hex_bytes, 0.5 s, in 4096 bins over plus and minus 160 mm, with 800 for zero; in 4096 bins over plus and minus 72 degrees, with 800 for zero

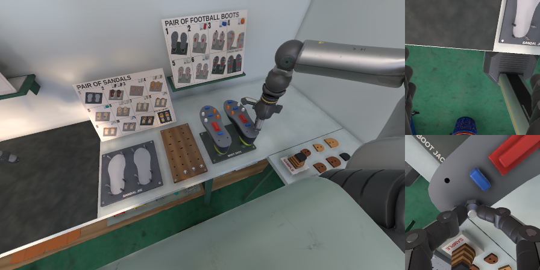R 242 511 434, -1 100 1, 28 -1 96, 8, tips 0 -14 145, 23 104 128, 0 12 144, -23 103 128. L -539 328 146, 0 100 0, 93 0 36, 126, tips 0 76 145, 23 -74 147, 0 -74 147, -23 -74 147. Base. Head -21 53. Camera 661, 0 80 60, 100 0 0

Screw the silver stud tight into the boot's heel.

80A8097C87FF7F574AEC68007958238008008008008C885C8007FF80F800800800800800800000800800800800800800800800800800800800800800800800800
